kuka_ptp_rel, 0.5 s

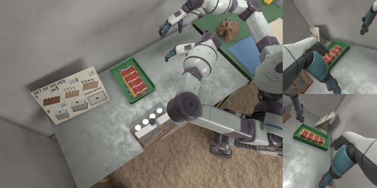R joints 122 63 -66 101 98 -64 -7, 782 -279 254, 12 12 -99, 70 69 17, 119, tips 21 -13 152, 30 130 153, 6 130 155. L joints 152 17 -96 116 71 -102 125, 665 -97 255, 21 -4 -98, -87 -46 -17, 119, tips 21 14 152, 30 -130 154, 5 -130 155. Torso joints 290. Base. Camera 519 630 1268, 23 -36 -91, -91 -42 -6

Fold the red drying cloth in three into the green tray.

END
